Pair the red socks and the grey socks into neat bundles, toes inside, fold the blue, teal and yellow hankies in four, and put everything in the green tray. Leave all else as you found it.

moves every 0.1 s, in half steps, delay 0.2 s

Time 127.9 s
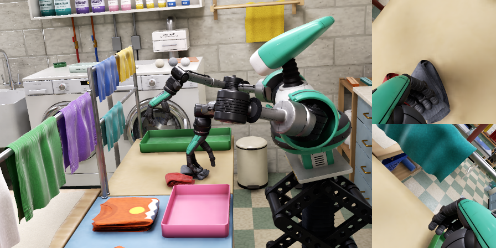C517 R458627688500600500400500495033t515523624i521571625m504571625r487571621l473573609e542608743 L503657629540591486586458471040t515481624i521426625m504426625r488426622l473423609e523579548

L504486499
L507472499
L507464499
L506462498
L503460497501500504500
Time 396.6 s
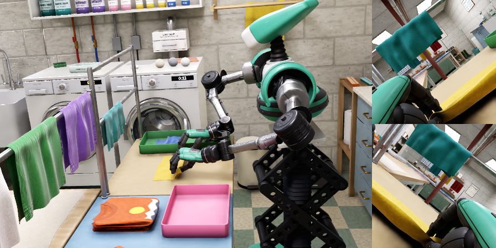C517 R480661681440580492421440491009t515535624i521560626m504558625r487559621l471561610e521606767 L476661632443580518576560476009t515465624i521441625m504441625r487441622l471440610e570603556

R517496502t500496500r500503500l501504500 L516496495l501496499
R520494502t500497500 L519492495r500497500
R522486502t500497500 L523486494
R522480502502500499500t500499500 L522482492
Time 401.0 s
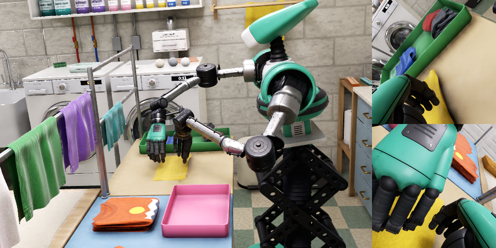C517 R460658660501600499489499401036t515522624i521573626m504573625r487573622l473575610e514593746 L483658655483599502491500400037t515479625i521427625m504428626r487427622l472425609e546628577

hold
L502500499
hold
hold
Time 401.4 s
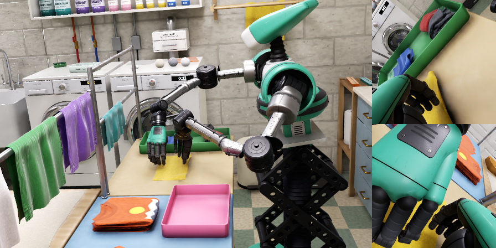C517 R460658659500600500490500400036t515522624i521573626m504573625r487573622l473575610e514594745 L483659656483598502490500400037t515479625i521427625m504428626r487427622l472425609e546629577

R500502500 L500502500499500498500
R502504499 L498504501499500496500
R504506499 L498506501
R504506499 L497506500499500496500
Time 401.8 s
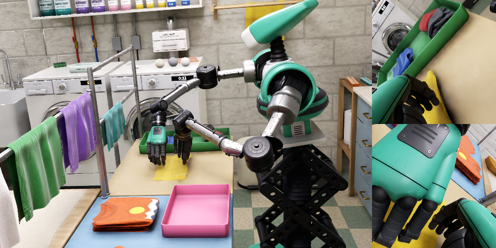C517 R460659659500600500490500400036t515522624i521573626m504573625r487573622l473575610e514594745 L483659656484599501490500400037t515479625i521427625m504428626r487427622l472425609e546629578

R504508502 L497508500499500496500
R503508500 L498508501501500494500
R503508500 L498510501
R502508499 L498510501
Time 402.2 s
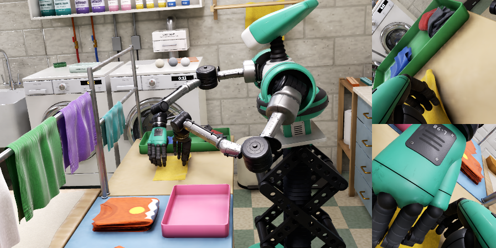C517 R461660659500600500490500400036t515522624i521573626m504573625r487573622l473575610e514595746 L483661656487599501490500400037t515479625i521427625m504428626r487427622l472425609e545629579

R503510500 L500510500
R500510500 L500508500
R500508500 L500508500
R500506500e499496496 L500508500
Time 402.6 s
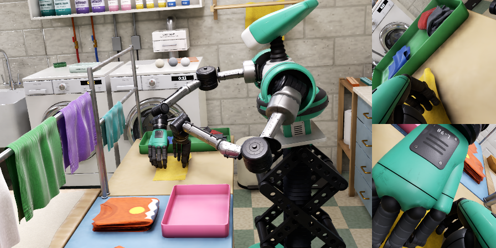C517 R461663659500600500490500400036t515522624i521573626m504573625r487573622l473575610e514596745 L482663656488599501490500400037t515479625i521427625m504428626r487427622l472425609e545630579

R500506500 L502508499
R501506502 L500506500
hold
R500506500
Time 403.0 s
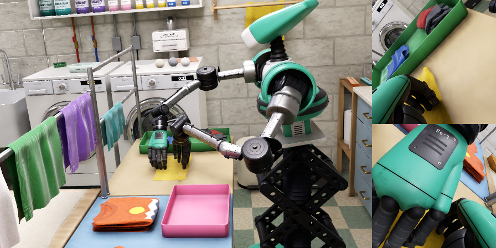C517 R461663659500600500490500400036t515521624i521573626m504573625r487573622l473575610e514595745 L482664656488599502490500400037t515479625i521427625m504428626r487427622l472425609e545630579

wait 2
Rt500502500i500497500m500498500r500497500l500499500 Lt500495500i500502501m500504500r500503500l500502500
Rt500505500i500495500m500495500r500495500l500497500 Lt500493500i500504501m500506500r500506500l500505500
Ri500494500r500495500 Lt500493500i500505500m500506500
Ri500494500m500495500r500495500l500497500 Lt500494500i500508500m500506500r500506500l500505500
